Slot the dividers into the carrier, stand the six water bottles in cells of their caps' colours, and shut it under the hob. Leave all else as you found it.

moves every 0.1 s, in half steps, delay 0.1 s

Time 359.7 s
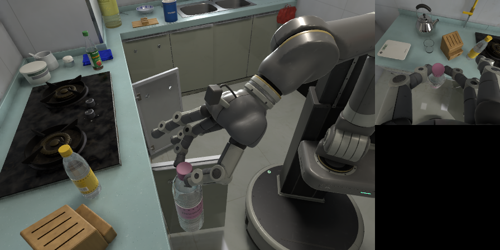C543 R495589314429563469457497590023t500477675i530596676m500523677r470600675e626567387

B486500501
B485500500
B484500500
B484500501
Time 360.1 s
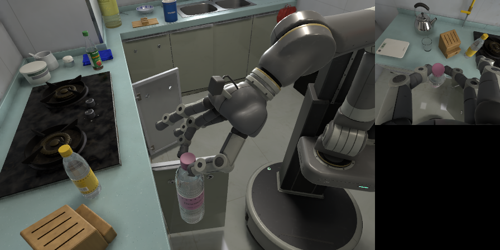C543 R496589320429563468457497590023t500477675i530596676m500523677r470600675e627567392

B484500501
B484500501
B483500501
B484500501
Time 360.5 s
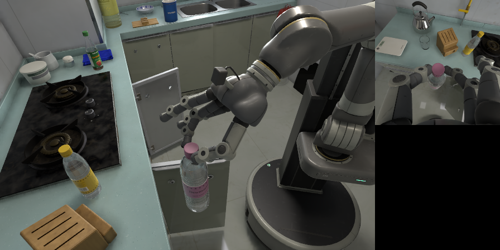C543 R498589326429563468456497590023t500477675i530596676m500523677r470600675e628567399

B485500501
B486500501
B486500501
B488500501
